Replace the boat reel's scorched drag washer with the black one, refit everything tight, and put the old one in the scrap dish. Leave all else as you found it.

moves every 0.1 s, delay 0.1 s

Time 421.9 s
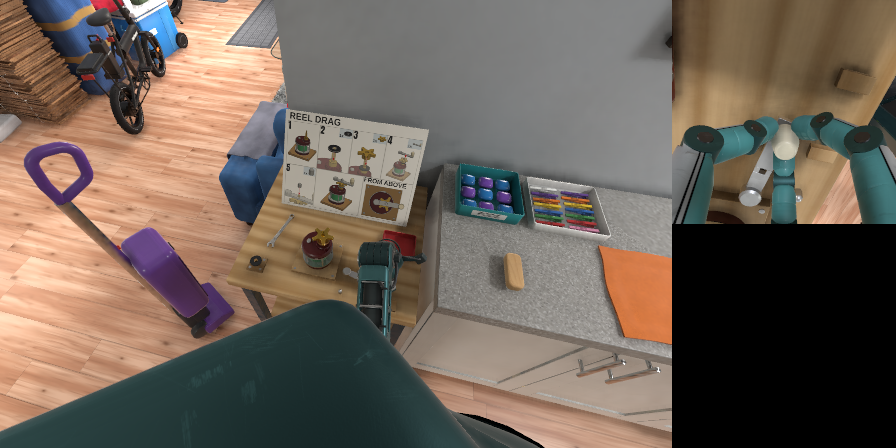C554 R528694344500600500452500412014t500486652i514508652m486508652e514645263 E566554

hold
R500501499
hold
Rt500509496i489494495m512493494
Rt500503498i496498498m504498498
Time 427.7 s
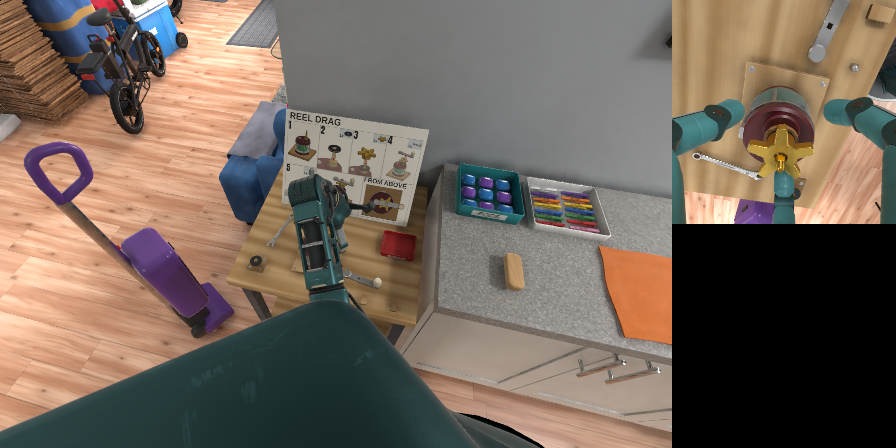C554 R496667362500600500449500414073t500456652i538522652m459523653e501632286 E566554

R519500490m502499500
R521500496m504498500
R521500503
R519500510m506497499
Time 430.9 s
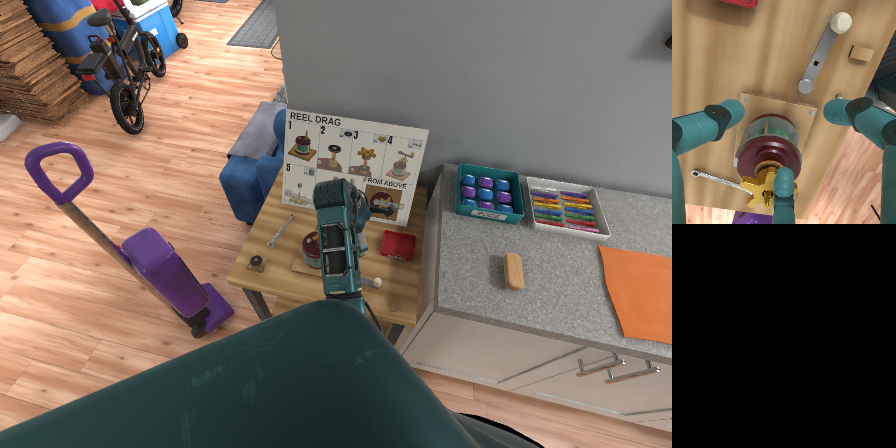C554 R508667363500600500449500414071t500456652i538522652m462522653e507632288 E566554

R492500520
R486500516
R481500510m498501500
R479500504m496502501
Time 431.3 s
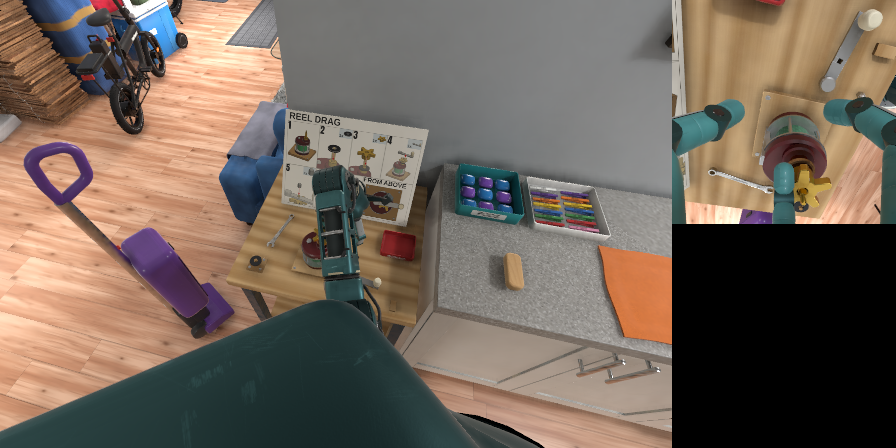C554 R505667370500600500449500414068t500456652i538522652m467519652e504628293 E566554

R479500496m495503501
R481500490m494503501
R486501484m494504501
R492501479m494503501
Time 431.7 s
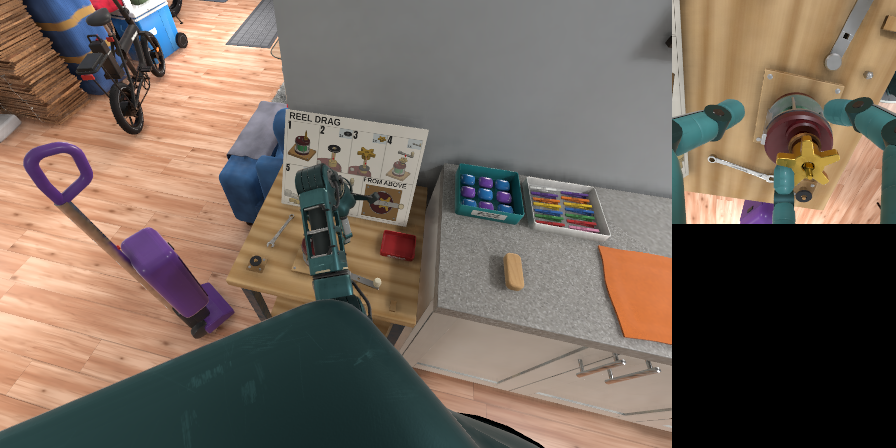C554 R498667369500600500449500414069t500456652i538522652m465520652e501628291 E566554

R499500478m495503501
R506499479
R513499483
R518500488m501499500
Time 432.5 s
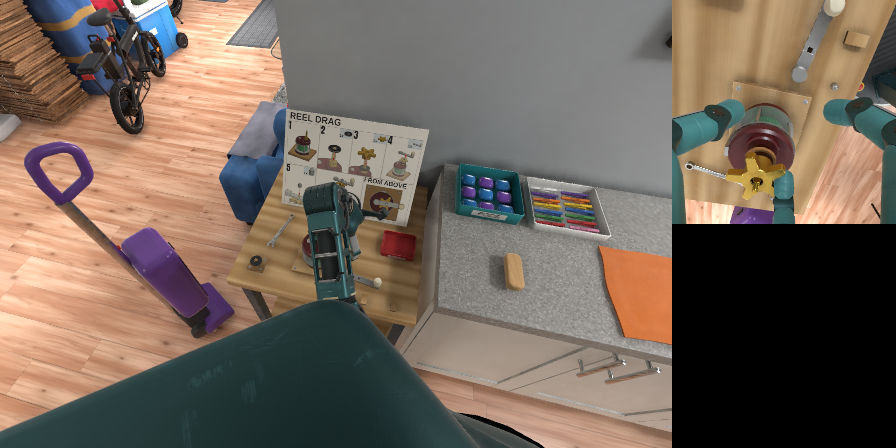C554 R505667358500600500449500414075t500456652i538522652m457525653e506635284 E566554

R510499520m506497499
R503500523m505497499
R495500522
R489500519m501499500
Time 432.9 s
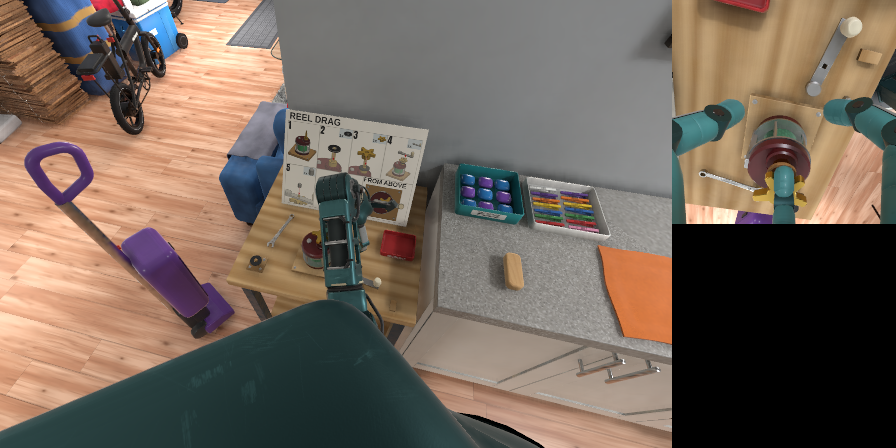C554 R508667365500600500449499414070t500456652i538522652m463521652e506632289 E566554

R483499513
R479500507m498501501
R479500499m496502501
R480501493m495503501
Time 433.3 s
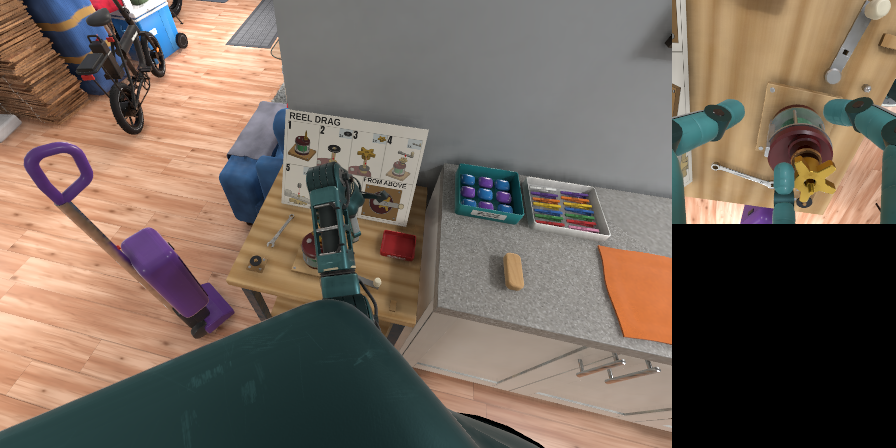C554 R501666370500600500449500414067t500456652i538522652m467519651e502628293 E566554

R484501486m494504501
R488500481m495503501
R495499482m498501500
R500499486m501500500
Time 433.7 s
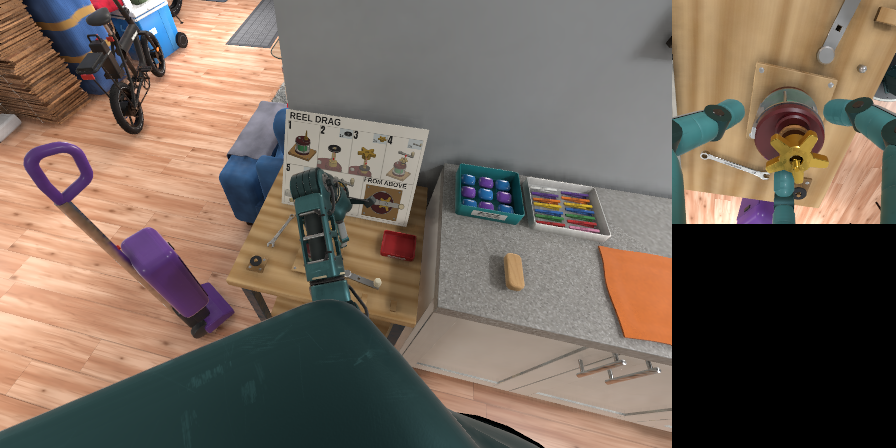C554 R496666365500600500449500414072t500456652i538522652m461522653e501630289 E566554

R502500492
hold
hold
R498500500500499500500t500501500i499500500
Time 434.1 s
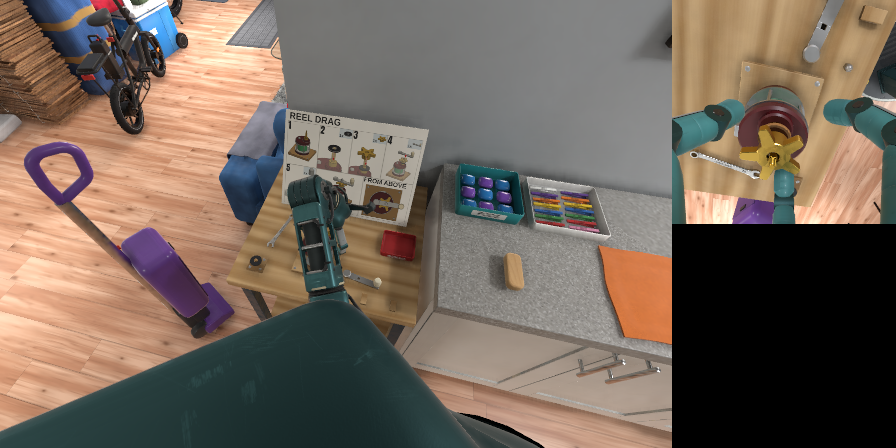C554 R496666362500600500449500414072t500456652i538522652m462522653e501632286 E566554

R496500500t500506500i494497500m504497500
R495500501500498500500t500510500i492495500
R495500501t500505500i496498500m504497500
R495500501500498500500t500505500i496498500m505497500
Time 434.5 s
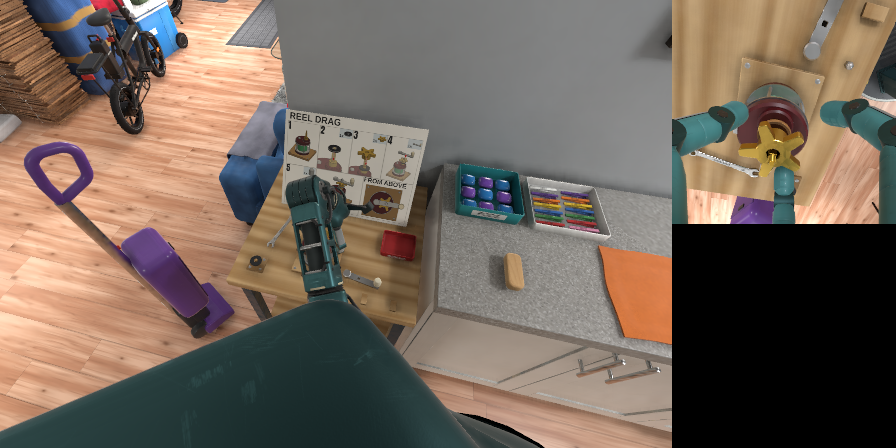C554 R494666362500600500451500413060t500463652i533519652m465520653e500632287 E566554

R495500501t500502500i497499500m505497500
R495500501500498500500i498499500m502499500
R496500501t500506499i492496498m507496498
R498500500500499500500t500501500i499499500m502499500
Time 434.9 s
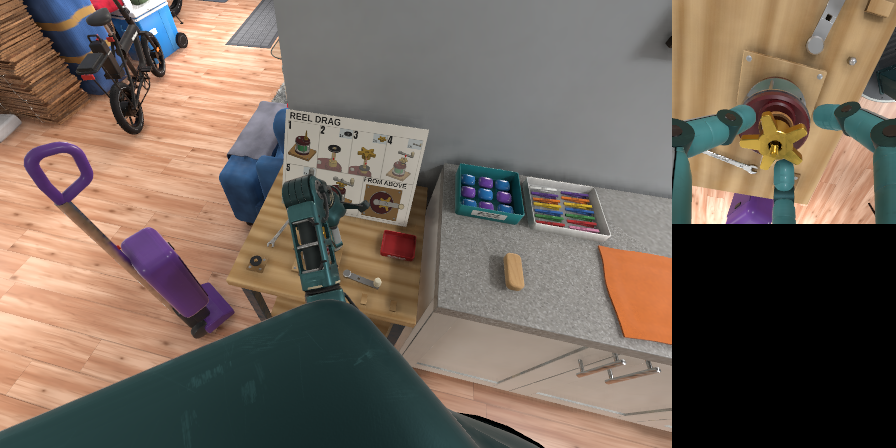C554 R492666362500600500453500412053t500466652i530517652m469518653e499632287 E566554

R499500500t500499500m501500500
Ri503502501
hold
Rt500502500i498499500m502499500
Rt500504500i496498500m504498500
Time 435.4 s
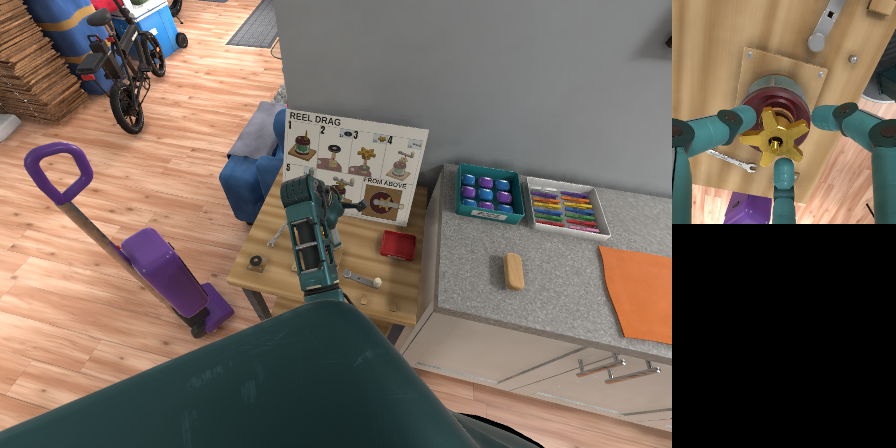C554 R492666362500600500453500412051t500466652i529517652m471517652e499632287 E566554

Rt500504500
Rt500504500i496498500m504498500
Rt500504500i496498500m504498500
Rt500504500m504498500
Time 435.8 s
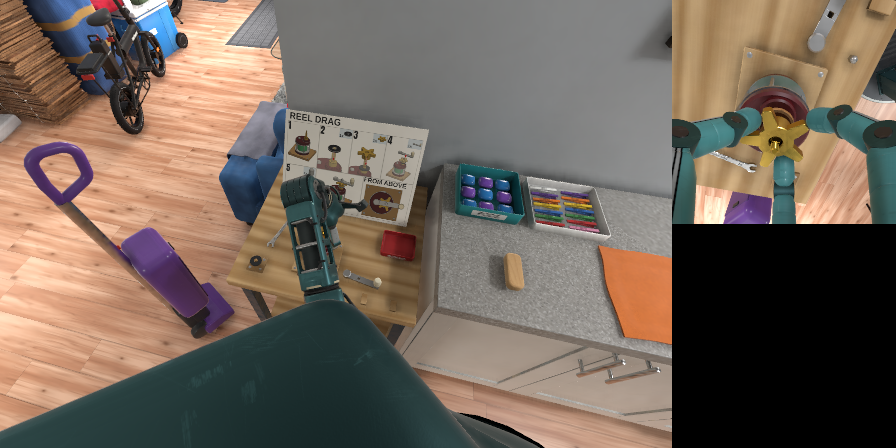C554 R492666362500600500453500412040t500472652i525514652m476514652e499632287 E566554

Rt500504500i496498500m504498500
Rt500501499i498499499m502499499
Rt500504498i494496497m506497497
Rt500507497i490494495m510494495
Rt500508497i489494495
hold
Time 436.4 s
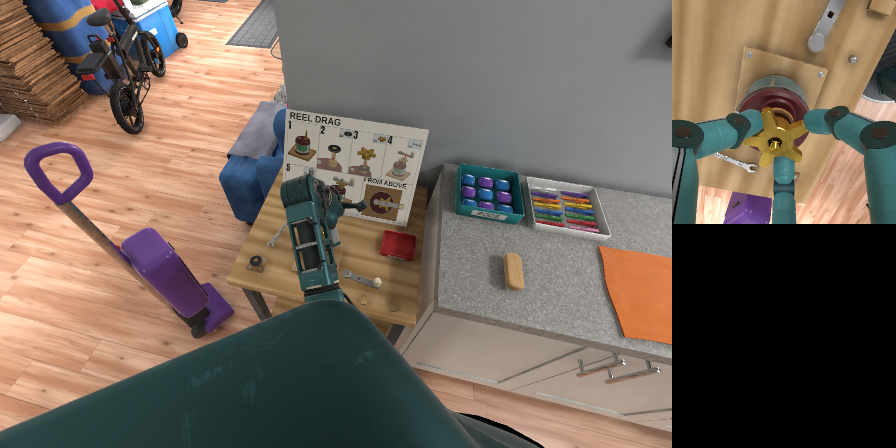C554 R492667362500600500453500412036t500473652i523513652m478513652e499632287 E566554

hold
R500490500
R501478500
R501463501
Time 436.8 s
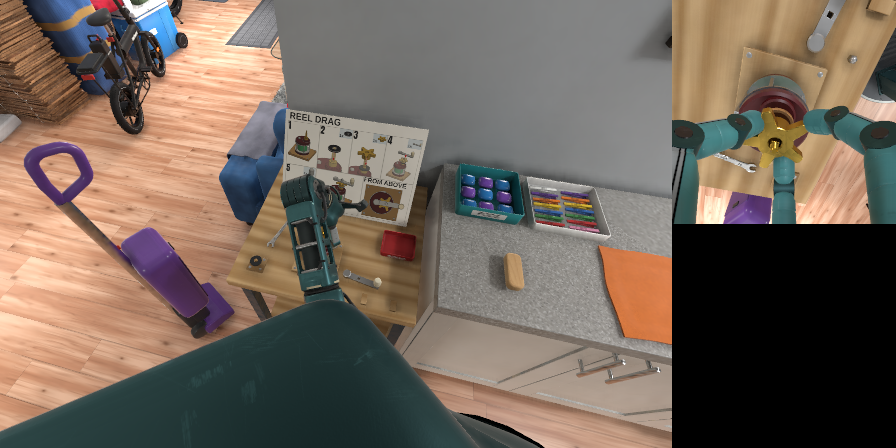C554 R492664362500600500453500412035t500474651i523513652m478513651e499631288 E566554

R504459501500501500500
R516479504499504500500
R529508507499507500500
R534531508499509500500
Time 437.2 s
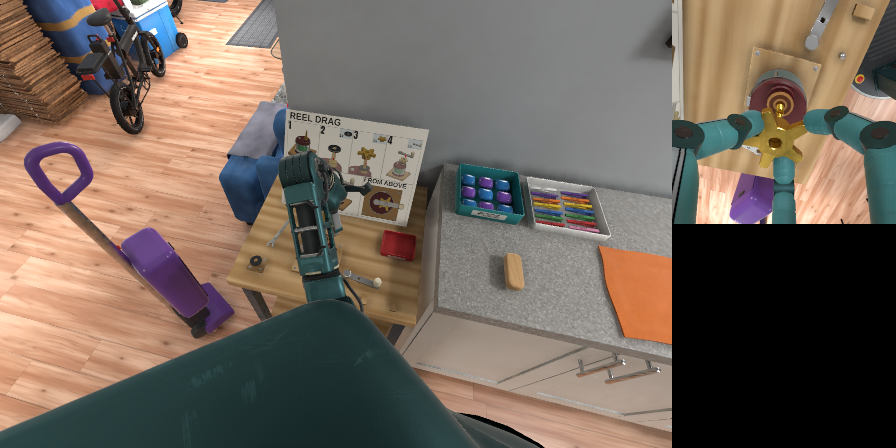C554 R496653364500600500450500413035t500474651i523513652m478513651e501628292 E566554

R533540508500509500500
R531544508501509500500
R531544508501508500500
R531544508501508499500
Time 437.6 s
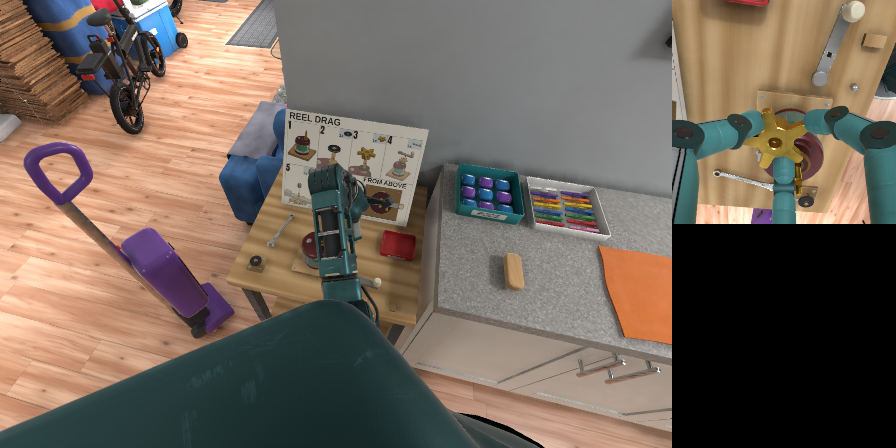C554 R509669367500600499440499420035t500474651i523513652m478513651e507630290 E566554

R530543507501508499500
R526540506501507500500
R521535505501506500500
R513527504
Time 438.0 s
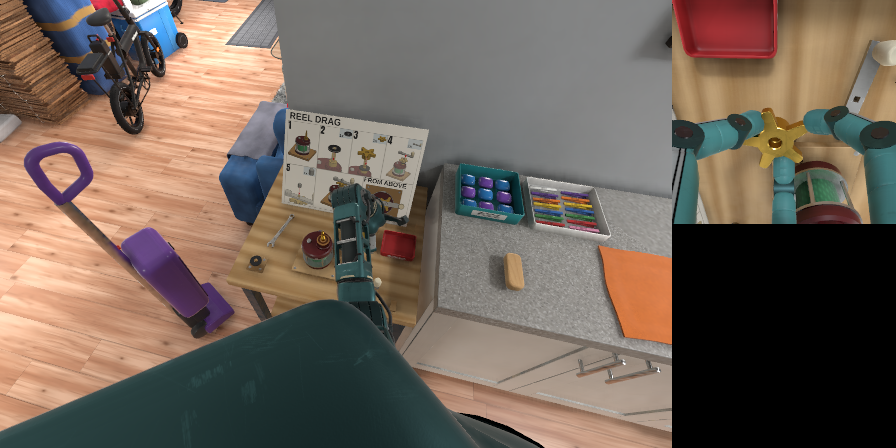C554 R521687370500600499432499427035t500474651i523513652m478513651e511629292 E566554

R505521502
R501515501
R500512500
R500506500500501500500
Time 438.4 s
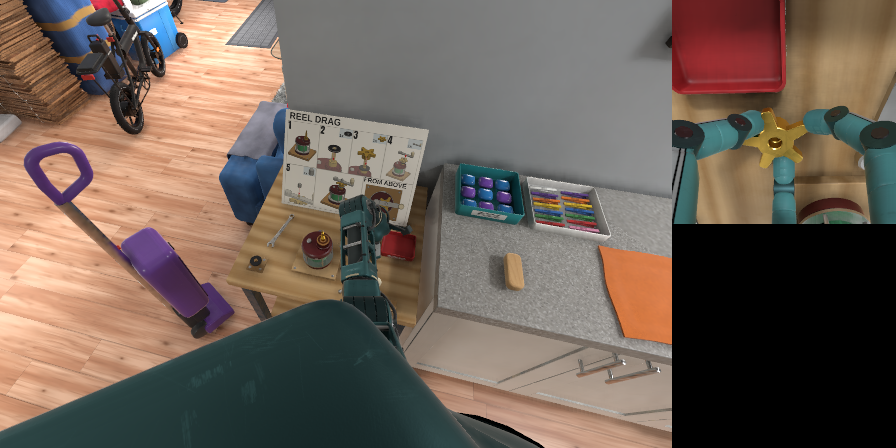C554 R523694371500600500430500428035t500474651i523513652m478513651e512628293 E566554

R500502499
hold
Ri489493496m509496497
R500500500t500505499i492495497m507497498
Rt500502499i497498499m502499499
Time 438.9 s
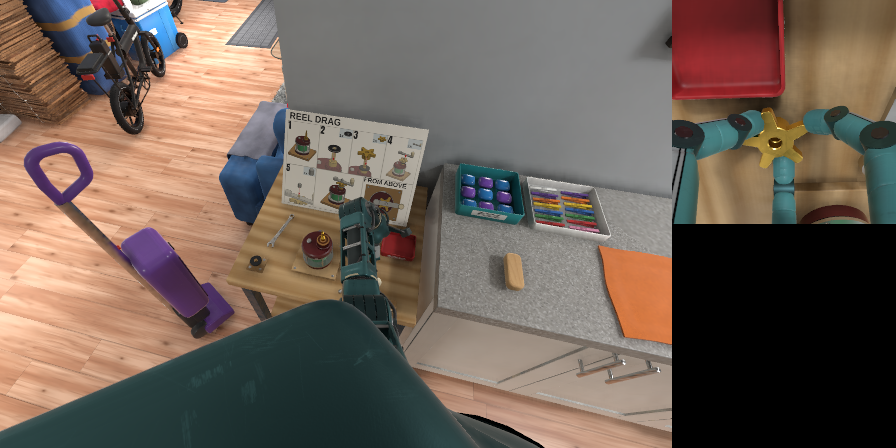C554 R523696371500600500430500429035t500474651i523513652m478513652e512628293 E566554

R500499500t500499500i501500500m499500500
R500498500t500499500m499501500
R500495500t500498500i501501500m499501500
R500486500t500498500i502501500m498501500
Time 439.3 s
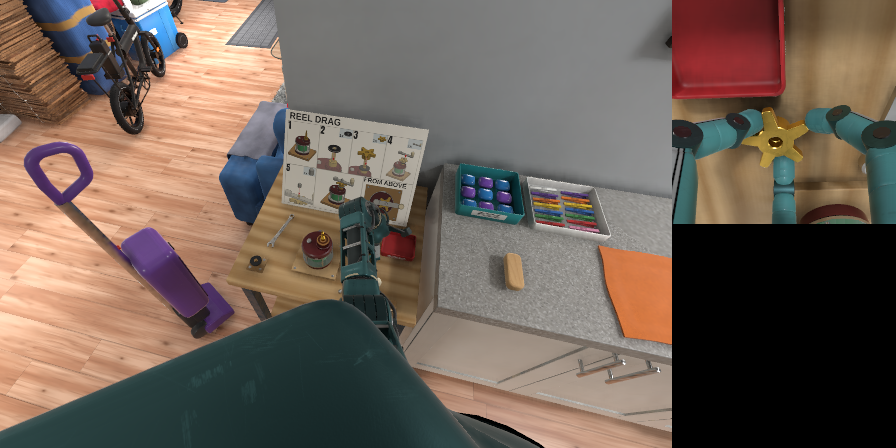C554 R523696371500600500430500429039t500473652i525514652m477513652e512628293 E566554

R499474499500499500500t500496500i503502500m497502500
R491461498500498500500t500498500
R482454496500496500500t500498500m497502500
R472453495500494500500t500498500i501501500
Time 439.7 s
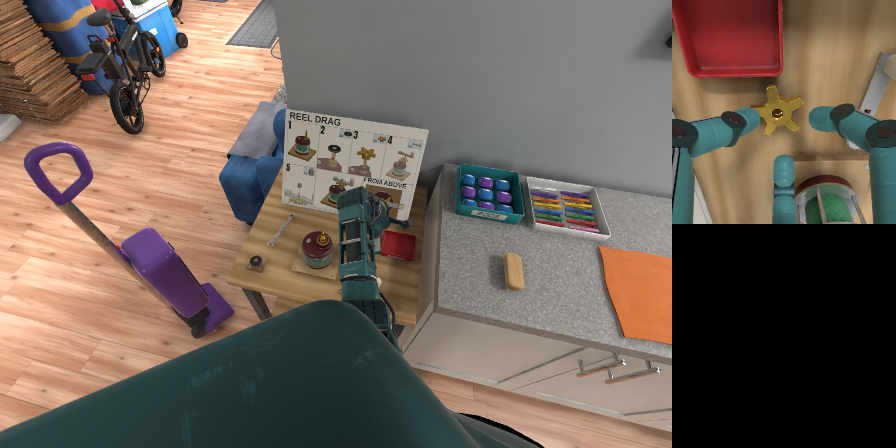C554 R520681370500600500432500427046t500469652i528516652m474515652e510630291 E566554

R465456493499492500500m498501500
R461458493499492500500
R461459493499492500500
R461459493499491500500
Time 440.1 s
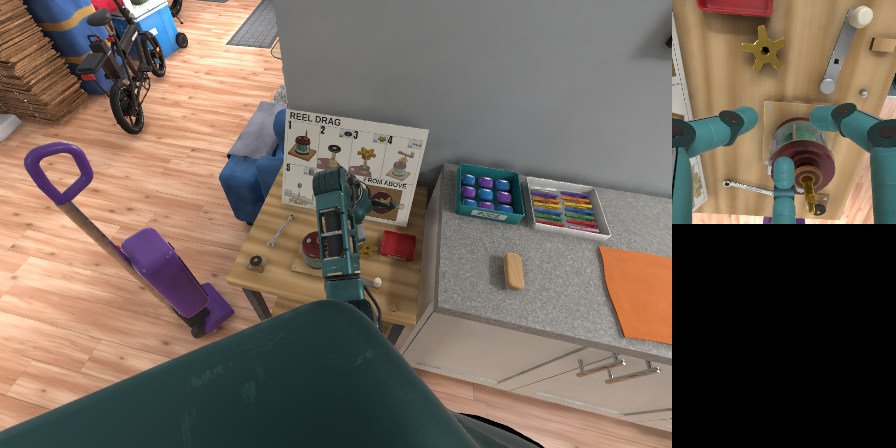C554 R507666368500600500439501421049t500467652i528516652m472516652e506629291 E566554

R462464493499491500500
R468491494499493500500
R476520495500495501500
R487538497i501500500
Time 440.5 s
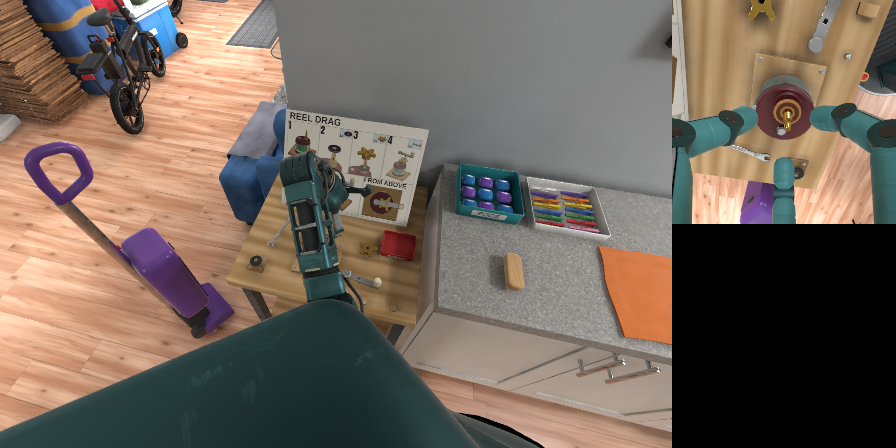C554 R492659364501600500449500414049t500467652i528516652m472516652e498628291 E566554

R496537499
R500530500500500500500
R501523500
R500513500
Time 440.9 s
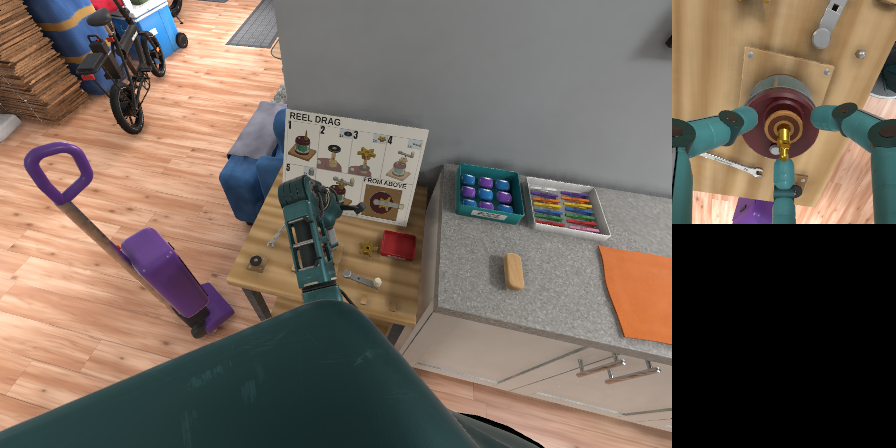C554 R491672364500600500449500414049t500467652i529517652m472516652e498631288 E566554

hold
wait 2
Rt500503500i496498500m503498500
hold
Rt500503500i496498500
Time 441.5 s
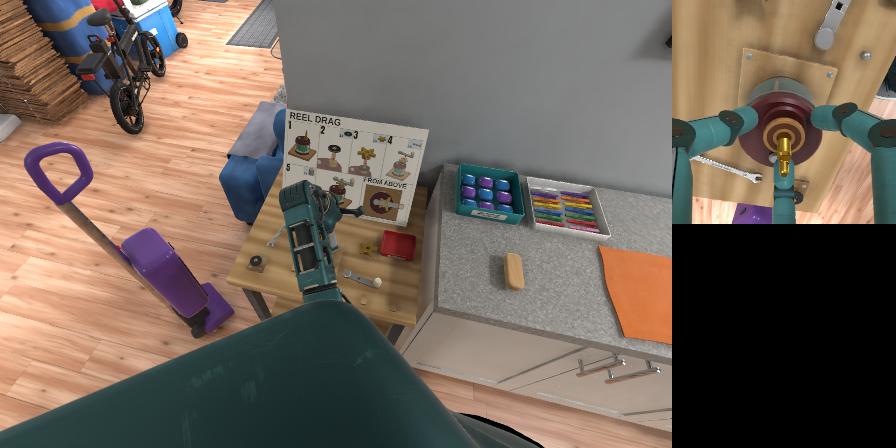C554 R491673364500600500449500414048t500468652i528516652m472516652e499631287 E566554

Rt500503500i496498500m503498500
Rt500503500i496498500m503498500
Rt500503500i496498500m503498500
Rt500503500i496498500m503498500
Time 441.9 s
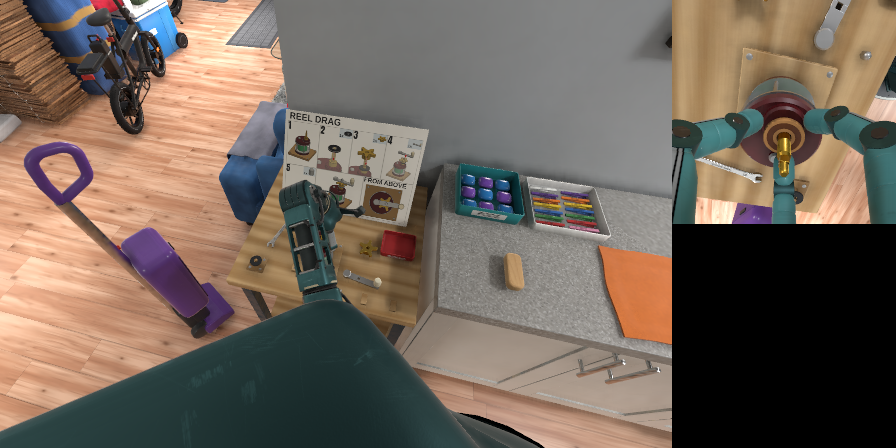C554 R491673364500600500449500414037t500473652i522513652m477513652e499631287 E566554

Rt500503500i496498500m503498500
Rt500503500i496498500m503498500
Rt500503501i496498500m503498501
Rt500499501i499500500m499500500
Rt500502499i495497498m504498498
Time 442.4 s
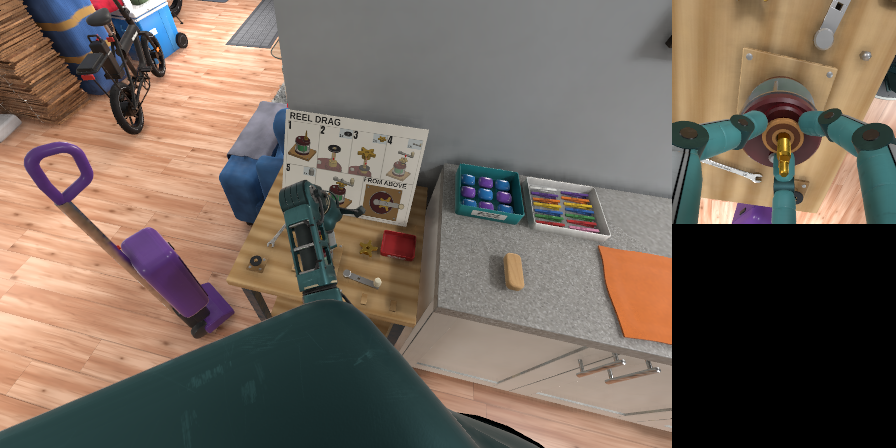C554 R491673364500600500449500414031t500476653i520511653m479512653e499631287 E566554

Rt500505497i491495495m508495495
Ri491495496m508495497
hold
hold
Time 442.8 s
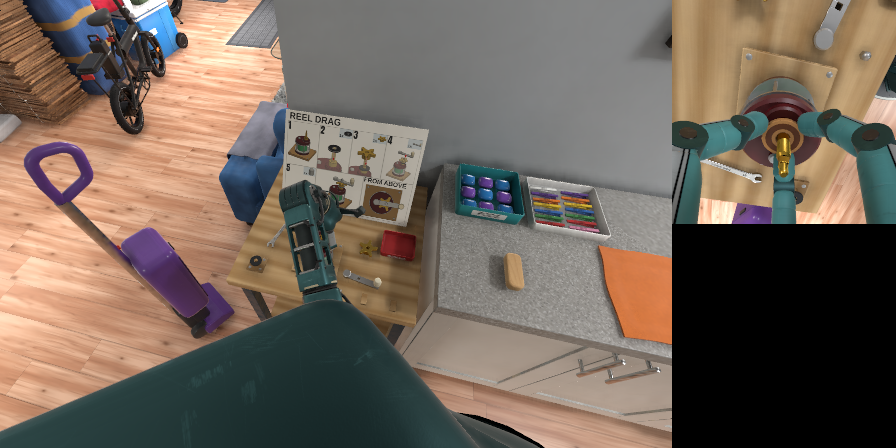C554 R491673364500600500449500414029t500476651i519511652m480511652e499631287 E566554

R500489500
R500477500m507496497
R501462501
R505457502
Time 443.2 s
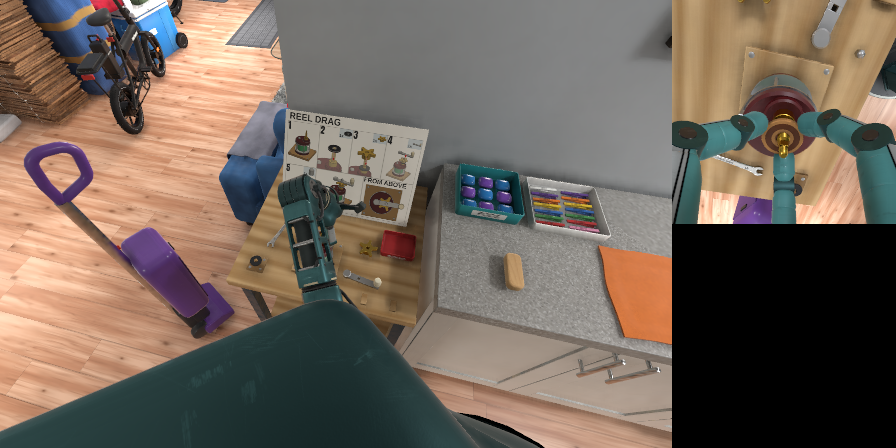C554 R491665364500600500449500414029t500476651i519511652m480511652e498630289 E566554

R520469505499502500500
R535488507499504500500
R545509509499505500500
R547521510500505500500
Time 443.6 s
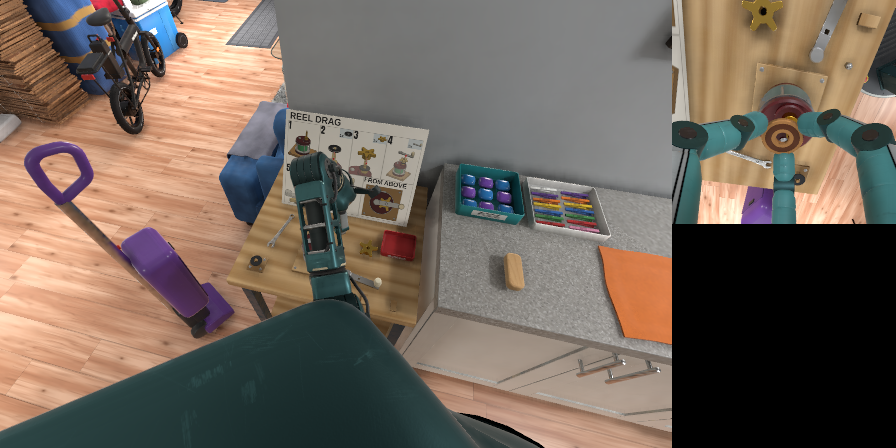C554 R500657366500600500446500416029t500476651i518511652m480511652e501627293 E566554

R546527510500505500500
R545527510501504500500
R545527510501504500500
R545528509501505499500
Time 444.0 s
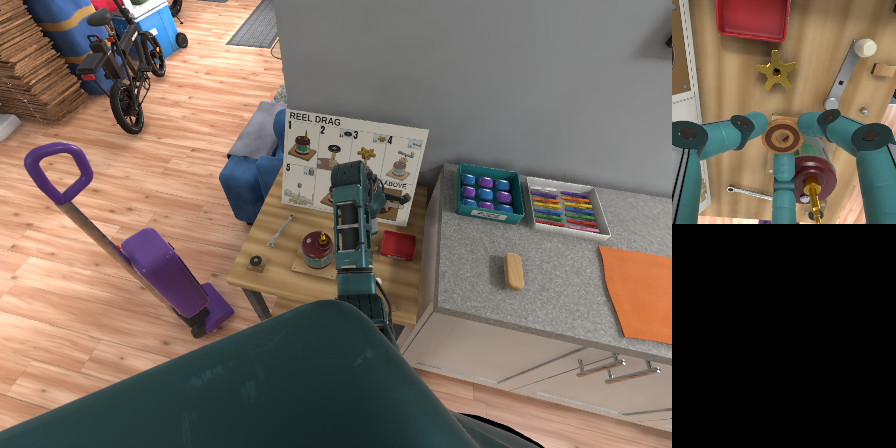C554 R522669371500600499440499420029t500476651i518511652m480511652e512628294 E566554

R545527510500505499500
R545527510500505500500
R541524509501504500500
R535521508501504499500
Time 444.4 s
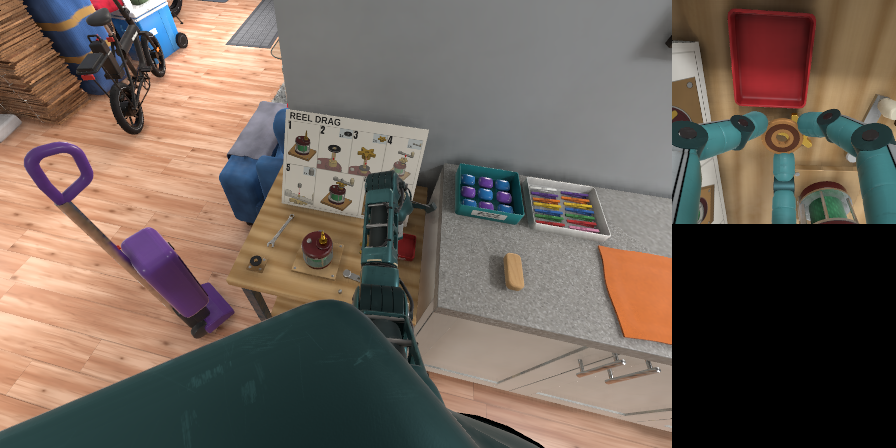C554 R539680375499600499435499424029t500476651i518511652m480511652e520624297 E566554

R527516506501503499500
R520512504501502500500
R510506502501501500500
R504502501
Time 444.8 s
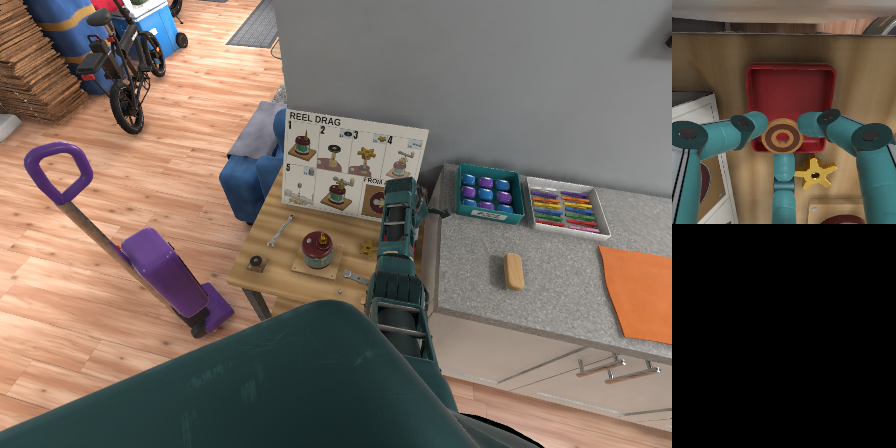C554 R548685377500600499433499426029t500476651i518511652m480511652e524621300 E566554

hold
hold
R496507497
R493514494501500499500
R494518495
